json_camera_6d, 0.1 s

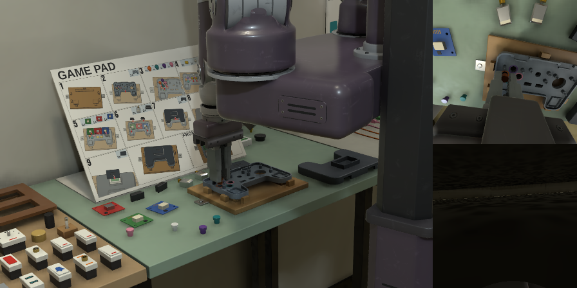R 33 -71 1777, -15 87 48, 69 -25 68, 32. L 7 63 1372, 4 95 32, 77 -23 59, 13. Base. Camera 546, -4 -95 -32
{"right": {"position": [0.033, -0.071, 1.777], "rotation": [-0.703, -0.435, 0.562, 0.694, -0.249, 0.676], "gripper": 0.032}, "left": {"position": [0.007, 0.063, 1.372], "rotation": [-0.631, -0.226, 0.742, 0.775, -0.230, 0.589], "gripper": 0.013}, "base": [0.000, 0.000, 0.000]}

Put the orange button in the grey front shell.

{"right": {"position": [0.033, -0.072, 1.777], "rotation": [-0.703, -0.434, 0.562, 0.694, -0.249, 0.676], "gripper": 0.032}, "left": {"position": [0.008, 0.069, 1.374], "rotation": [-0.629, -0.227, 0.744, 0.777, -0.229, 0.587], "gripper": 0.008}, "base": [0.000, 0.000, 0.000]}
